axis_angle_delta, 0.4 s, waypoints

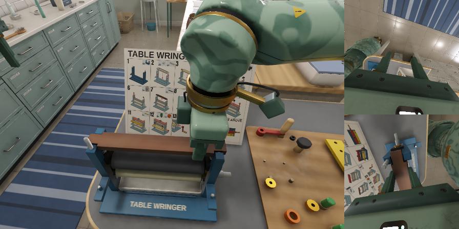R 374 -19 218, 1 2 -100, -100 -5 -1, 35. L 496 463 286, 0 1 -100, 100 5 0, 54. Base. Head 7 45. Camera 179 10 499, 70 8 -71, 12 -99 0

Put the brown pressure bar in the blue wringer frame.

right position: -0.1 0.0 -1.1; rotation: 0.96 0.27 0.03 0.1; gripper: 2.5
left position: 0.0 0.0 0.0
base: 0.0 0.0 0.0
head: 0.1 0.0
